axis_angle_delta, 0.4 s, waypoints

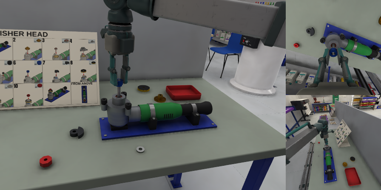R 763 -563 179, 0 0 -100, -92 -39 0, 23. Base. Camera 846 -4 403, -25 -86 -44, -97 25 7

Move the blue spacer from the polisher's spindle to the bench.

position: 2.1 2.8 4.2; rotation: 0.99 0.15 0.01 0.1; gripper: 2.0
base: 0.0 0.0 0.0
